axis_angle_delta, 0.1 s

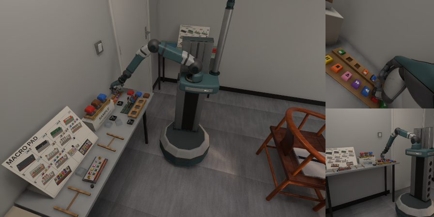R 61 -692 776, 4 -9 -100, -7 -99 9, 7, tips 17 31 107, 18 62 108, 7 44 75. Base. Camera 1259 -62 1691, -75 -12 -65, -16 99 1

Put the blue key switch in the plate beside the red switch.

position: 1.1 -0.7 -1.1; rotation: -0.10 -1.00 0.00 0.8; gripper: 0.7; thumb: 0.0 0.0 0.1; index: -0.1 0.0 0.0; middle: 0.0 0.0 0.0
base: 0.0 0.0 0.0
